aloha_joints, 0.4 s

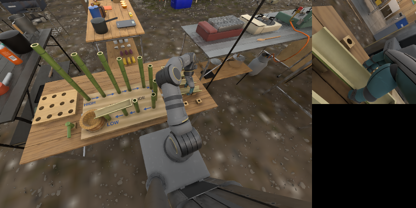R joints -6 58 -55 77 24 98 127, 388 -214 61, 0 14 -99, -100 0 0, 44, tips 12 9 104, 18 65 106, 3 66 105. Torso joints 416. Base. Head -17 59. Camera 5 138 653, 50 -15 -86, -29 -96 0
[-0.097, 1.020, -0.960, 1.336, 0.412, 1.714, 2.221, 0.54, 0.012, 0.009, 0.104, 0.018, 0.065, 0.106, 0.003, 0.066, 0.105, 0.416, 0.000, 0.000, 0.000, -0.299, 1.026]

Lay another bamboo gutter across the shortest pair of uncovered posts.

[-0.097, 1.020, -0.960, 1.336, 0.412, 1.714, 2.221, 0.31, 0.013, 0.028, 0.102, 0.018, 0.054, 0.104, 0.003, 0.059, 0.104, 0.416, 0.000, 0.000, 0.000, -0.296, 1.027]
